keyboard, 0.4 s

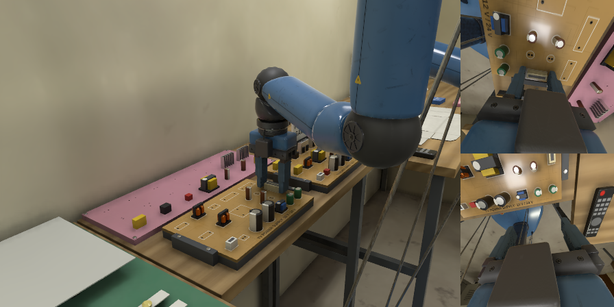R 364 288 951, 0 100 0, 61 0 79, 94. L 84 356 787, 0 100 0, -79 0 61, 47. Camera 382, -1 34 94, 100 4 0

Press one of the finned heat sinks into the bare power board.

L> r14 w1
